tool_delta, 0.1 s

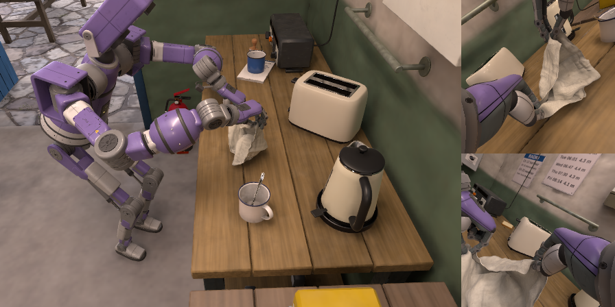R 74 668 914, 36 88 30, 73 -47 49, 0, tips 15 43 123, 21 55 125, 4 53 124, -12 50 122. L 8 751 1060, 6 100 -3, -96 7 28, 0, tips 16 -40 122, 17 -54 123, 7 -45 63, -10 -43 56. Camera 1691, -1 66 75, 100 2 0

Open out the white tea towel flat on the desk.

R519504476500500500500t502517493i499488495m501497498r500500500 L477506459504502518501t502485494i502514494m500500500r500501500
